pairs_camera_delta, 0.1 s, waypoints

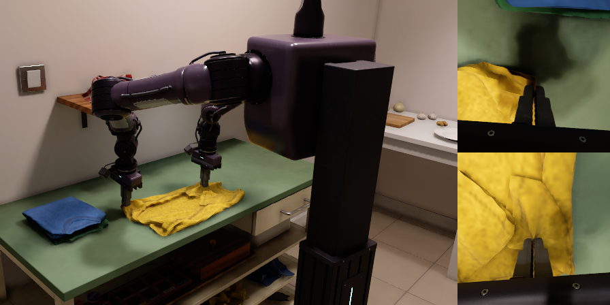R -91 114 1713, -10 94 32, -73 -29 62, 2. L -341 163 1536, -11 88 45, -72 -38 58, 3. Base. Camera 1492, 4 -94 -33

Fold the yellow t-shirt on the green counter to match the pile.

R: position x=+3 y=-21 z=-7 rotation rx=-0.5 ry=-0.1 rz=+0.6 grip=-2 | L: position x=+6 y=-15 z=-16 rotation rx=-0.5 ry=+0.1 rz=-0.5 grip=-3 | base forward=+0 left=+0 turn_left=+0.0
